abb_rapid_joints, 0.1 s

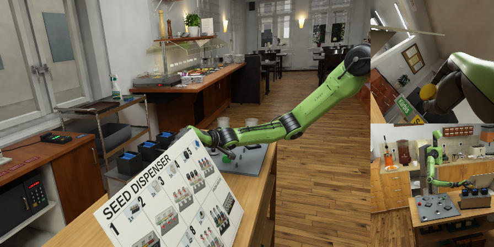R joints 11 39 83 10 23, 654 -412 175, 92 -14 -37, 40 24 89, 20, tips 14 22 124, 15 68 125, 6 45 63, -11 43 56. Torso joints 744. Base. Camera 967 313 519, -42 -85 -30, -88 47 -8
MoveAbsJ [11.4,39.0,82.9,10.0,23.2], vmax, fine, tool0;
g_MoveTo 19.7;
Set_thumb [13.6,21.9,124.3];
Set_index [14.5,68.4,125.4];
Set_middle [6.5,44.6,63.1];
Set_ring [-10.8,42.9,55.7];
Set_torso [743.7];
Set_base [0.0,0.0,0.0];

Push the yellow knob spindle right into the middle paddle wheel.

MoveAbsJ [12.7,38.7,79.8,13.0,23.5], vmax, fine, tool0;
g_MoveTo 4.2;
Set_thumb [13.8,34.7,121.6];
Set_index [16.3,55.8,122.5];
Set_middle [6.5,44.7,63.0];
Set_ring [-10.8,43.0,55.7];
